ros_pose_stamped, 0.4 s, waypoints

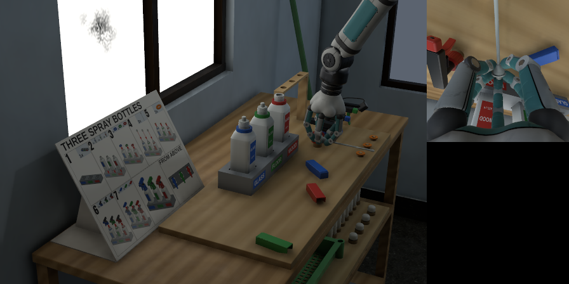R 545 -152 90, 13 -3 -99, 55 83 5, 19, tips 0 -18 147, 20 -6 147, 8 14 146, -10 15 147, -16 -4 146. Base. Camera -51 1645 882, 43 -81 -40, -88 -47 1
pose: {position: {x: 0.5450, y: -0.1519, z: 0.0903}, orientation: {x: 0.290, y: 0.955, z: 0.004, w: 0.066}}
gripper: {position: 0.0191}
thumb: {thumb_x: 0.0000, thumb_y: -0.0182, thumb_z: 0.1473}
index: {index_x: 0.0202, index_y: -0.0065, index_z: 0.1474}
middle: {middle_x: 0.0084, middle_y: 0.0137, middle_z: 0.1457}
ring: {ring_x: -0.0103, ring_y: 0.0153, ring_z: 0.1470}
little: {little_x: -0.0156, little_y: -0.0043, little_z: 0.1459}
base: {forward: 0.0000, left: 0.0000, turn_left: 0.000}

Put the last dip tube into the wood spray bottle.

pose: {position: {x: 0.5875, y: -0.1468, z: 0.2025}, orientation: {x: 0.350, y: 0.889, z: 0.030, w: 0.293}}
gripper: {position: 0.0046}
thumb: {thumb_x: 0.0000, thumb_y: -0.0073, thumb_z: 0.1417}
index: {index_x: 0.0047, index_y: -0.0013, index_z: 0.1392}
middle: {middle_x: 0.0094, middle_y: 0.0047, middle_z: 0.1417}
ring: {ring_x: -0.0039, ring_y: 0.0029, ring_z: 0.1400}
little: {little_x: -0.0057, little_y: -0.0037, little_z: 0.1409}
base: {forward: -0.0002, left: -0.0007, turn_left: 0.000}
